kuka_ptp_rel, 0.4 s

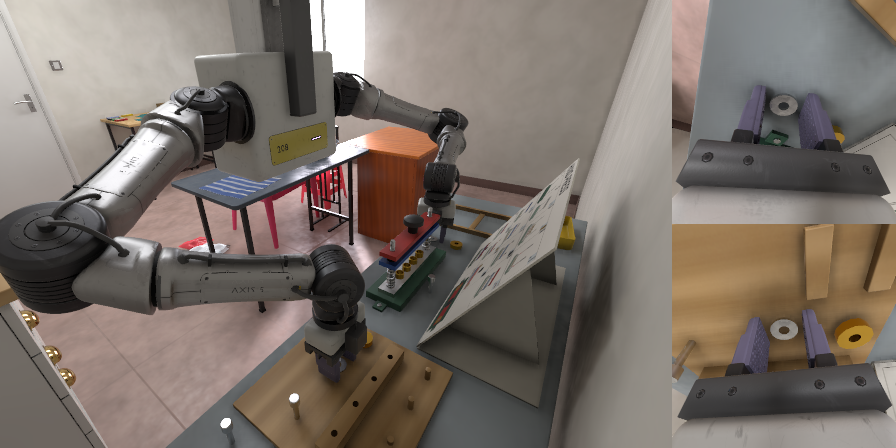R joints 65 61 -88 113 71 -77 51, 437 -308 21, 0 0 -100, -5 100 0, 38. L joints 64 48 -92 121 64 -82 7, 392 188 13, 0 0 -100, 94 35 0, 38. Torso joints 310. Base. Camera 676 -587 472, -56 68 -47, 78 62 -4

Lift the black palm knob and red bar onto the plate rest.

R: PTP_REL {A1 -0.12, A2 -0.10, A3 -0.04, A4 -0.17, A5 -0.11, A6 0.11, A7 -0.03}
L: PTP_REL {A1 5.83, A2 0.88, A3 3.18, A4 4.68, A5 7.16, A6 -5.20, A7 4.98}
